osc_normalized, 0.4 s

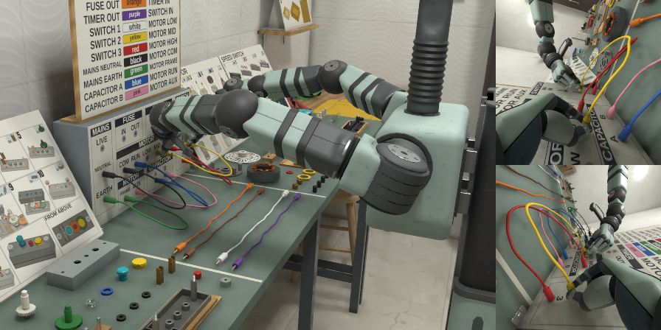R 676 -226 96, 46 20 -86, 3 97 25, 0, tips 12 31 104, 14 50 105, 5 38 52, -8 36 47. L 680 -80 110, 50 -21 -84, -3 97 -25, 0, tips 16 -31 103, 14 -49 105, 6 -37 53, -8 -36 47. Base. Camera -45 1185 566, 34 -88 -32, -93 -37 3

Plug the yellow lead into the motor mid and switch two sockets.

[0.000, 0.000, 0.000, 0.000, 0.000, 0.000, 1.00, 0.000, 0.000, 0.000, 0.000, 0.000, 0.000, 0.000, 0.000, 0.000, 0.000, 0.000, 0.000, 0.043, 0.012, 0.001, 0.000, 0.000, 0.000, 1.00, -0.007, -0.003, 0.000, 0.000, 0.000, 0.000, 0.000, 0.000, 0.000, 0.000, 0.000, 0.000, 0.000, 0.000, 0.000]
